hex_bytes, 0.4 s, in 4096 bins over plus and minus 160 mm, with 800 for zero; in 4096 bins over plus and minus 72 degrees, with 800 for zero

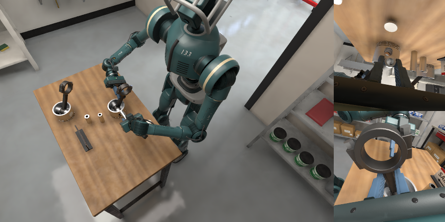R -192 895 661, 44 30 -85, -72 -46 -53, 22. L -152 925 534, -44 67 60, -80 0 -59, 23. Base. Camera 1876, 6 84 54, 100 -7 0

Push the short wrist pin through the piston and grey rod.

7F8800802800800800FFF92D8069678157F47FFFF8800800800
